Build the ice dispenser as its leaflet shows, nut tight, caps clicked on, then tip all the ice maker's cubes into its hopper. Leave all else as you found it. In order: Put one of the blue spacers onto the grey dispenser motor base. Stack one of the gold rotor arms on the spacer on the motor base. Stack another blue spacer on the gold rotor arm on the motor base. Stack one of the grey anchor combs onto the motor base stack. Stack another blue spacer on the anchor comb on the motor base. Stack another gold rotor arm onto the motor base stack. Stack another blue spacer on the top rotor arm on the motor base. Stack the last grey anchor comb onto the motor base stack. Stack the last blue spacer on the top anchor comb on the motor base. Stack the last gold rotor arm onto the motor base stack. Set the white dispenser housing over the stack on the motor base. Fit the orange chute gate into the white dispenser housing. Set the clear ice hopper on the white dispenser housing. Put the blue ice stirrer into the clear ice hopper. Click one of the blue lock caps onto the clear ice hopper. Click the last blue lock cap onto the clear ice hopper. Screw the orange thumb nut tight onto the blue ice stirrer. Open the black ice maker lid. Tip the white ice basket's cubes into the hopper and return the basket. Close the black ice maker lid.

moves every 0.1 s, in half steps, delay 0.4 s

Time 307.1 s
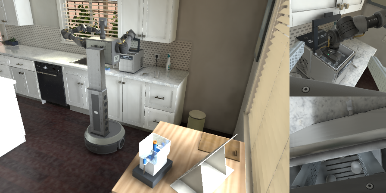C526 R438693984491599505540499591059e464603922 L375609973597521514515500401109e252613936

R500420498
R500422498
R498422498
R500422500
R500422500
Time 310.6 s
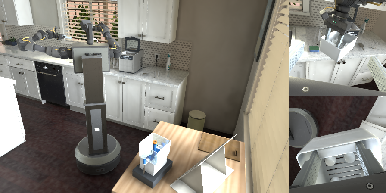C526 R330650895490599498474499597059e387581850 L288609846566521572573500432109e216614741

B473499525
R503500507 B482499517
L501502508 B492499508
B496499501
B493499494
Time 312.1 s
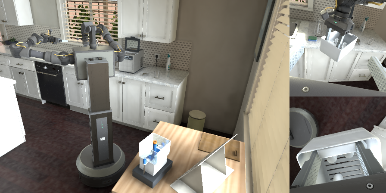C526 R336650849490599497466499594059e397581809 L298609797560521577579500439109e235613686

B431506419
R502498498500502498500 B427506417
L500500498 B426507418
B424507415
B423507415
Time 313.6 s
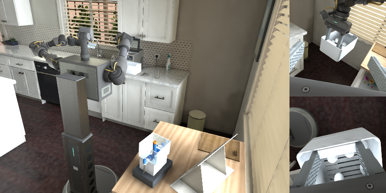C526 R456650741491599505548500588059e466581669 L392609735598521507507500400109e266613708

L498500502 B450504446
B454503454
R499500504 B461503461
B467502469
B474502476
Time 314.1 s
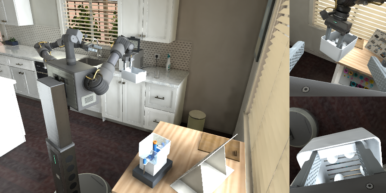C526 R469650692493599507568499573059e462581621 L406609702596521483482500402109e278613708

L499502506 B480501484
R499502504 B487501490
B493501496
R499500504 B499501495
R502500502500498500500 B503501488
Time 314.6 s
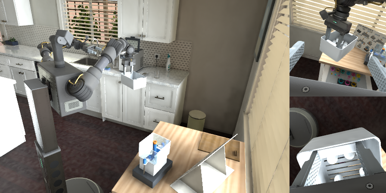C526 R471650661494599508579499561059e452581590 L410609680592521468467500406109e285613706

B505501475
R507500497500500500500 B507501461
B510501450
L507498493 B512500441
R505500495 B513500432
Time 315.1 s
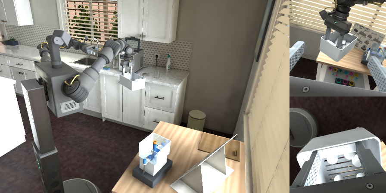C526 R470650658494600508580499561059e451581589 L410609679592521466465500406109e285613706

B514500424
L502500498 B516500419
B518499413
R501498496 B518499409
B518499406
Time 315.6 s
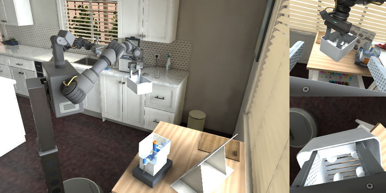C526 R490650640496599509588499547059e459581575 L433609671585521452451500413109e314613718

B519499406
L497498495 B519499408
B518499410
B516499415
B516499423
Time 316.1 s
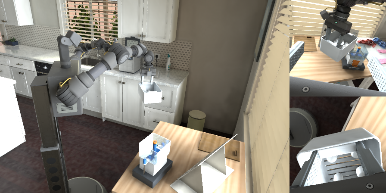C526 R516651600499599510598500518059e466581544 L471609646566521428426500432109e377613727

B514499431
B512500440
B510500450
R495496503 L495498503 B509500462
L495498505 B506500474
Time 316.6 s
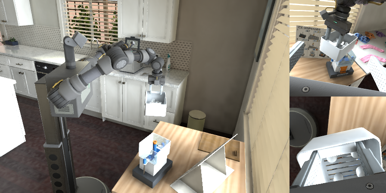C526 R526651562501599510600500492059e465581523 L495609617546521414412500453109e419613721

R497498506 B503500487
R497498506 L495500505
hold
hold
hold
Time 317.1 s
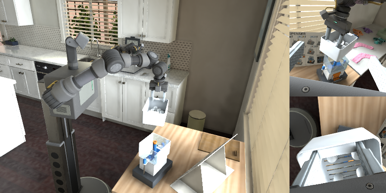C526 R528650537503599510597500477059e461581509 L506609597532521408406500467109e447613712

L502500498
hold
hold
hold
R485502504502486498500
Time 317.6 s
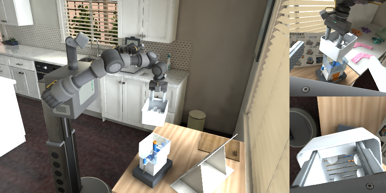C526 R528650537503599510597499476059e461581508 L505609597531521407405500468109e448613711

R474506508507470497500
R468508507509462495500
R466508506511462496500
R466508508511464496500
R466508510511464496500
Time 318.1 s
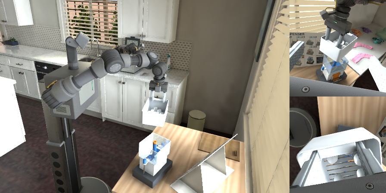C526 R527651538503599511598499479059e461580507 L506609597532521407405500468109e448613711

R468508511509464495500
R466508510509462495500
R466508508509462495500
R466508506509462495500
R466508506509464495500
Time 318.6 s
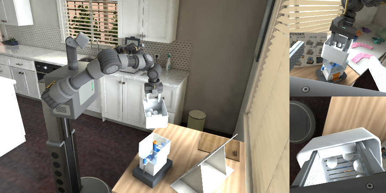C526 R519653540502598521599495512059e459577493 L506609597532521407405500468109e448613711

R466508508509464495500
R466508508509464495500
R466508508509464495500
R466508506509462495500
R469506505509462495500
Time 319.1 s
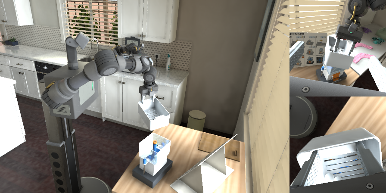C526 R511656542498596529590489543059e457577484 L506609597532521407405500468109e448613711

R473504504509464495500
R475502502511466496500
R478500498517474497500
R481496493522482500500
R488490486530492503500
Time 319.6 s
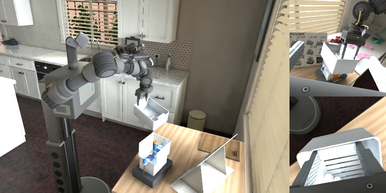C526 R503658544491593536570480569059e456577479 L506609597532521407405500468109e448613711

R495486479535498506500
R500484474537500506500
R505486472538500504500
R505488470538500504500
R505492468537500506500
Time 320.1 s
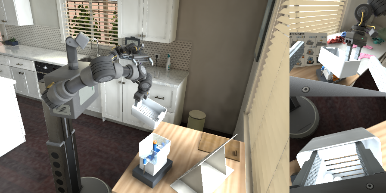C526 R498658544483586549555467577059e456581468 L506609598532521407405500468109e448613711

R506494465537500506500
R506498465537500506500
R506498463537502506500
R506500463534502506500
R506500465530500505500
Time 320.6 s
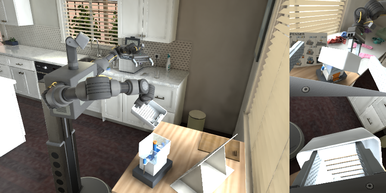C526 R498655537479564574557446562059e454597448 L506609597532521407405500468109e448613711

R504500466528500503500
R503500468528500503500
R506502466528500505500
R506504466528500505500
R506506465526500504500
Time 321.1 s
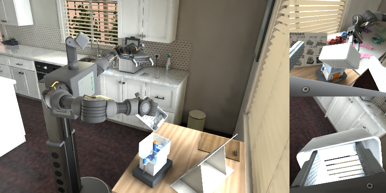C526 R500654527477537590561433543059e450615436 L506609597532521407405500468109e448613711

R506508466526500504500
R505506470524500504500
R502506474522500504500
R502504476518500501500
R504506478516500501500
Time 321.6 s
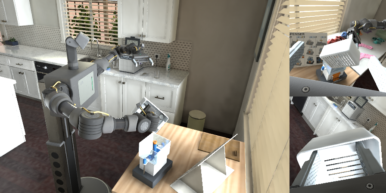C526 R502655518476514596564428527059e447631431 L506609597532521407405500468109e448613711

R503504480516500501500
R503504482516500503500
R503502482516500503500
R503500482514500502500
R501500480514500500500
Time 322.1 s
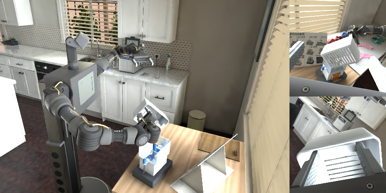C526 R503657511475495597566426513059e445646430 L506609597532521407405500468109e448613711

R501500480516500501500
R501502480516500503500
R503502480516500503500
R503502480516500503500
R503502482516500503500
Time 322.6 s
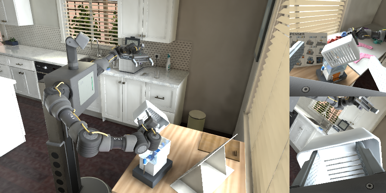C526 R504658506476483595567426504059e444655431 L506609597532521407405500468109e448613711

R501502484514500502500
R500502488
hold
R500498500502500498500
hold
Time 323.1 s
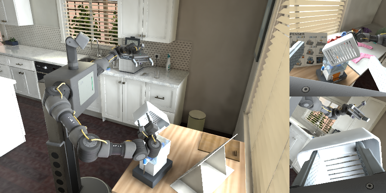C526 R505659501476471593569428495059e443662434 L506609597532521407405500468109e448613711

hold
R497502491506500501500
R494508485512502500500
R487514480517504493500
R481518481520506487500
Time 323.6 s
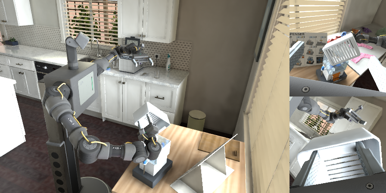C526 R505659500476467591569428492059e442665435 L506609597532521407405500468109e448613711

R477522482521508483500
R476524484521508483500
R476524486521508483500
R476526486521508483500
R474528487519510483500
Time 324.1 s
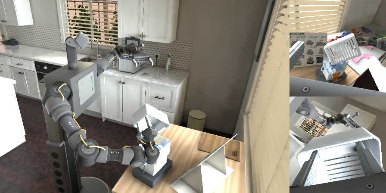C526 R503661496477459588566427483059e439672436 L506609597532521407405500468109e448613711

R478526488519510485500
R485518493512506490500
hold
hold
hold
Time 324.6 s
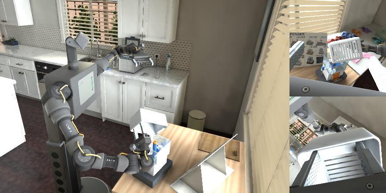C526 R497668493477447582552422465059e433683439 L506609597532521407405500468109e448613711

R510480514486496508500
R522462528473492516500
R527450535466490519500
R527454535466492519500
R524454539464492518500
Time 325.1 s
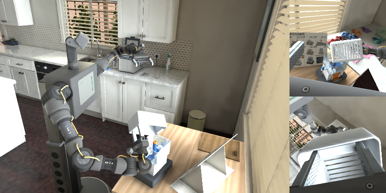C526 R495670492477444580548422459059e432687441 L506609597532521407405500468109e448613711

R519454542465492516500
R513458545463494512500
R506464546462496506500
R502466547462498500500
R498470546460498495500
